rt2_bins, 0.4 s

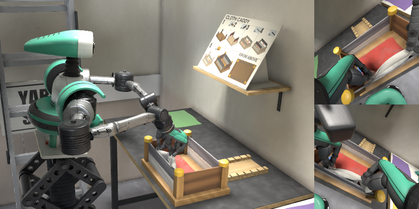R 370 -359 980, -6 18 -98, 100 1 -6, 0, tips 15 38 125, 25 49 125, 6 49 126, -10 43 56, -22 42 51. L 379 -214 931, -28 -12 -95, -96 4 28, 0, tips 9 -41 124, 23 -44 124, 6 -57 124, -10 -43 56, -22 -42 51. Base. Camera -215 -1569 1660, 37 87 -34, 92 -38 2

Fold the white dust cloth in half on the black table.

0 129 128 121 128 128 128 255 128 128 128 128 128 128 128 128 128 128 128 128 128 128 128 129 127 122 127 129 129 255 128 128 128 128 128 128 128 128 128 128 128 128 128 128 128 128 128 128
